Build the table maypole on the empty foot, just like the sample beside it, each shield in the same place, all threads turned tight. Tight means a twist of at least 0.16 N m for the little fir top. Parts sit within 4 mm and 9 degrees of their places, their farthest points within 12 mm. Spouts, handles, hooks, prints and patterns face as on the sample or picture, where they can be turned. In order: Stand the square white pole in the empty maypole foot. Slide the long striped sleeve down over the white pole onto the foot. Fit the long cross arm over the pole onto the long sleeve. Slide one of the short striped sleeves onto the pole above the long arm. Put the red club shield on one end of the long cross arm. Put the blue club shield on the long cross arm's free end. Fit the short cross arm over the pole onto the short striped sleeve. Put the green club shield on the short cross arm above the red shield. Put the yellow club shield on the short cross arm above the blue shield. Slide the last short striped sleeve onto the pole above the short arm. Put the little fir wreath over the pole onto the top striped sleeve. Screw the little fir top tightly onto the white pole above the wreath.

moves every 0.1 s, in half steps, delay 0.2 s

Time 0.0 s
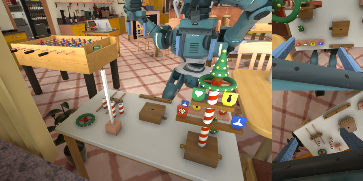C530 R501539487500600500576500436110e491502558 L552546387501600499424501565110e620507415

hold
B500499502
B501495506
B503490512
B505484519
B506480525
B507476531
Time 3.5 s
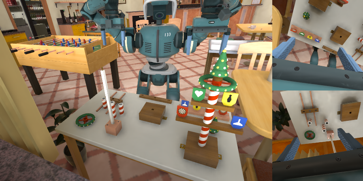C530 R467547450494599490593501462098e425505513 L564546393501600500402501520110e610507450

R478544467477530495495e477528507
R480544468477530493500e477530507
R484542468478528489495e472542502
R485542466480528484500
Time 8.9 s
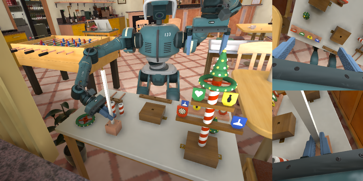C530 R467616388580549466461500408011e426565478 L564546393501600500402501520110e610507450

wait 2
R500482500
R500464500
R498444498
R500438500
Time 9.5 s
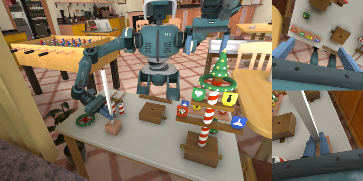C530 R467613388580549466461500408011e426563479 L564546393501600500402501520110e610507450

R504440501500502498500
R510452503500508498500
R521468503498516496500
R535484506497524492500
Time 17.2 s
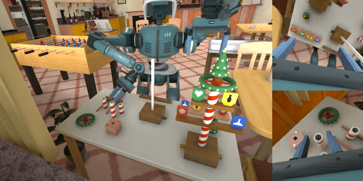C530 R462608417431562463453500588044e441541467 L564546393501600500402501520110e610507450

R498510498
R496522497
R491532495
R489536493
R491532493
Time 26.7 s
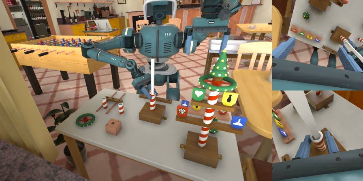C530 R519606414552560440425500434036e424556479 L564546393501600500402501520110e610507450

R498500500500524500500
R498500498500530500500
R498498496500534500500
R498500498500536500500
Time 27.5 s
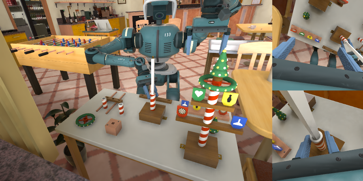C530 R518606414524561424404501470036e432565473 L564546393501600500402501520110e610507450

R498500498500536502500
R498500500500536500500
R498500500500538500500
R498500500500538500500
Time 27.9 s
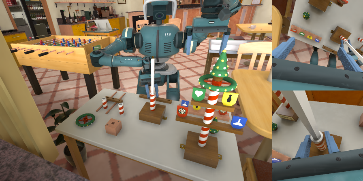C530 R517606414503561421400500496036e442568466 L564546393501600500402501520110e610507450

R498500500500536500500
R498500500500536500500
R498500502500534500500
R498500502500530502500
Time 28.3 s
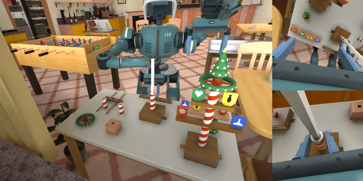C530 R517606414482561423403500523036e452570461 L564546393501600500402501520110e610507450

R498500500500522502500
R498500500500512500500
hold
R500500500500502500500
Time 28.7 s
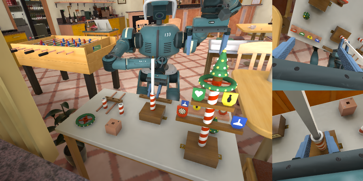C530 R517606414469561427408500539036e459572459 L564546393501600500402501520110e610507450

R500500500500500500486
hold
hold
hold
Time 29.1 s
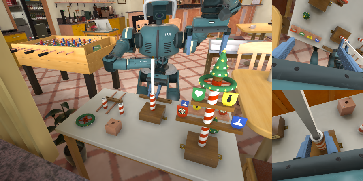C530 R517606414469561427408500540026e459572459 L564546393501600500402501520110e610507450

hold
R500500500500496500500
R500500500500490500500
R502500498500482500500
R502500498500474500500
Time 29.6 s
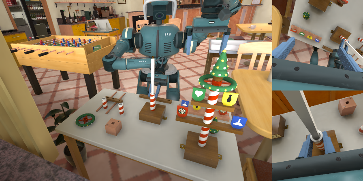C530 R517606414471561426407500536025e458572460 L564546393501600500402501520110e610507450

R502500500500466500500
R502502500500464500500
R502502500500464500500
R502502500500464500500
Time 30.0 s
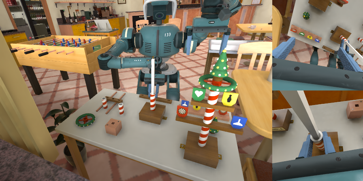C530 R517606414488561422401500515025e449569463 L564546393501600500402501520110e610507450

R502502500500464500500
R502502500500464500500
R502502500500464500500
R502502500500464500500
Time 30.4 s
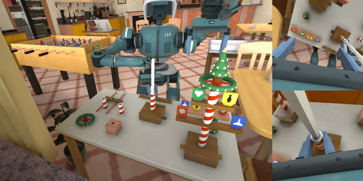C530 R518606414509561421401500488025e439567468 L564546393501600500402501520110e610507450

R502502500500462502500
R502502500500462502500
R502502500500464500500
R502502500500464500500
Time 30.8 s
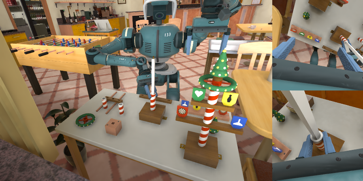C530 R518606414530561426407500462025e430564474 L564546393501600500402501520110e610507450

R502502500500466500500
R500502500500468500500
R500502502500474500500
R500502500500482500500
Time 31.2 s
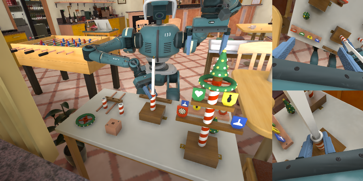C530 R519606414548560436420500440025e425559479 L564546393501600500402501520110e610507450

hold
hold
R500502498500500502515 L495512511498496502500
L489524524495488505492
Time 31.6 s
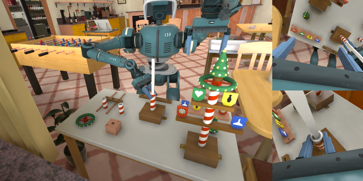C530 R519606414553560440425500434025e424557480 L564546393501600500402501520110e610507450

L481542541493480509500
R500498502 L475556556492474513486
R491488511 L472566564492470517500
R481480521 L468568565495468521494e554502525
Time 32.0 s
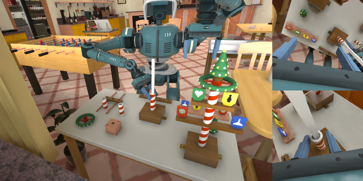C530 R519606414553560440425500434040e424556480 L560554401495600494400496507096e619506454

R472474530 L466570561499468522500e541504521
R464476531502502500500 L467570555501470524494e534512512
R447494523502506502500 L470568548505470524500e536530497
R427514514504512503500 L469566544507470523494e531536490
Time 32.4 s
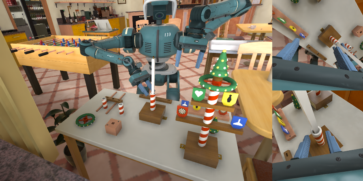C530 R513601420552561440425500434040e419553486 L554569414481598489403480485084e629508458

R409530510507516505500 L469566538509472525500e521532489
R394536510509518505503 L468566534513474524495e516532486
R388536510509520505500 L470566532517474524500e510534483
R390536510509520507500 L470566530519474522494e509542479
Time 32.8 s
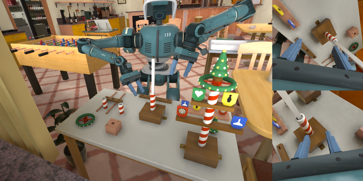C530 R495606423544564438418500443043e411553499 L547583423467594490414465464073e634515456

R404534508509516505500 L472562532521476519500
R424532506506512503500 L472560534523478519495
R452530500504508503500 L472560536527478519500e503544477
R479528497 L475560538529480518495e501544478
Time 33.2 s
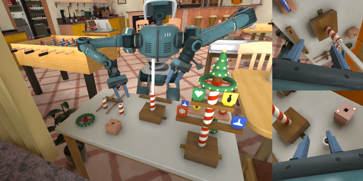C530 R475613424535569436412501453043e407553512 L541596430454589497428461443062e634522451

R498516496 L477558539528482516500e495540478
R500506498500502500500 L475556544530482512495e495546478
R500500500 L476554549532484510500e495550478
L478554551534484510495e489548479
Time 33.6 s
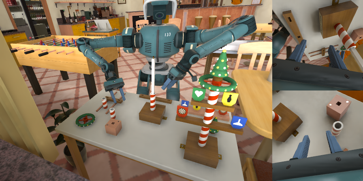C530 R472617424533570437411500455043e407554512 L535609438444582508441467426052e634532446

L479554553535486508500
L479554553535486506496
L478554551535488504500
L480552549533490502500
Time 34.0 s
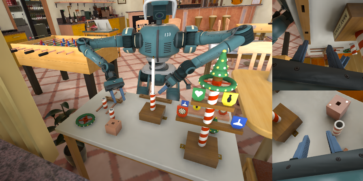C530 R472617424532570436411500455043e407555512 L531620449438575522451485414043e631542442

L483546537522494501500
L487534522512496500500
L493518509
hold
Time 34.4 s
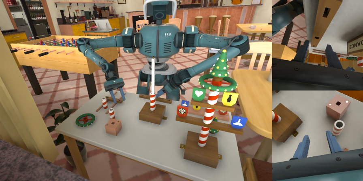C530 R472617424532570436411500455043e407555512 L527629457436570531456500410043e627552439

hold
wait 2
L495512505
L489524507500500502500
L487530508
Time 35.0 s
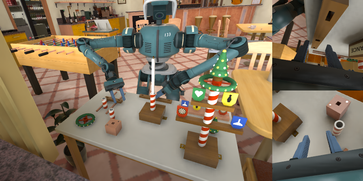C530 R472617424532570436411500455043e407555512 L527630458435570531456500410043e626553438

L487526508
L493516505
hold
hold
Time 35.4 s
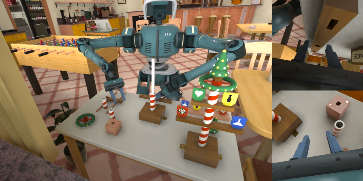C530 R472617424532570436411500455043e407555512 L524636459435569532456500410043e622556437

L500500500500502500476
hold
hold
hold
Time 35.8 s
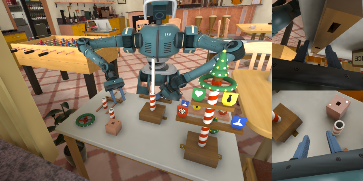C530 R472617424532570436411500455043e407555512 L524636459435569532456500410033e622557437

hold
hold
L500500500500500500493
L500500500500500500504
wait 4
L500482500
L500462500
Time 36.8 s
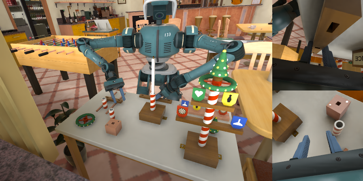C530 R472617424532570436411500455043e407555512 L524636459435569532456500410025e622557437

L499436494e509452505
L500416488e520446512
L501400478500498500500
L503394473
